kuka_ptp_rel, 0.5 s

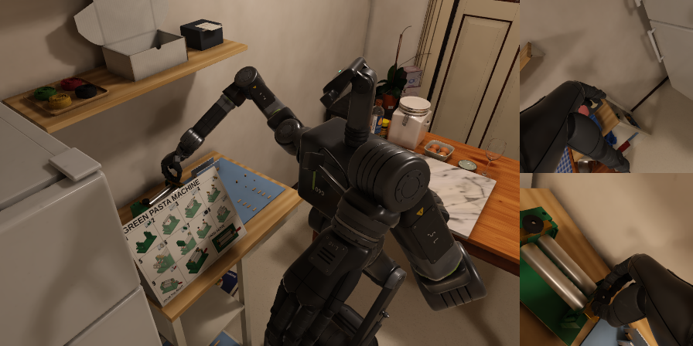R joints 52 110 -84 107 49 -43 83, 261 -654 143, -1 0 -100, 55 -83 0, 20, tips 20 29 125, 19 66 125, 1 62 126, -10 41 62, -22 40 56. L joints 114 36 -48 63 63 -113 17, 514 322 622, 0 0 -100, -100 0 0, 96, tips 15 12 123, 21 -106 124, 4 -106 125, -13 -107 122, -28 -104 102. Torso joints 361. Base. Camera 746 514 1090, -50 -62 -61, -77 63 -2

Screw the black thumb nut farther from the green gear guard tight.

R: GRIP(25.3)
R: SET_thumb({thumb_x -14.8, thumb_y -0.5, thumb_z 0.0})
R: SET_index({index_x 13.4, index_y -7.0, index_z 0.0})
R: SET_middle({middle_x 12.7, middle_y 7.1, middle_z 0.0})
